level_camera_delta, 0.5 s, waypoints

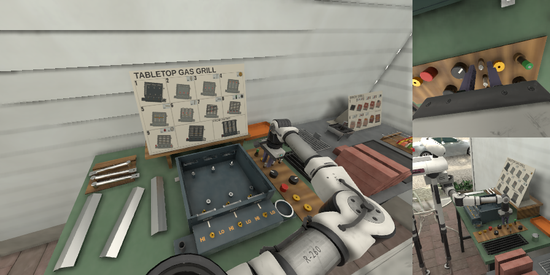R 316 546 486, 1 100 0, -31 0 95, 26. Base. Head -19 38. Camera 1441, 0 62 79, 100 0 0

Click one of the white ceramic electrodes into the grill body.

R500518500500500500500 B500500500
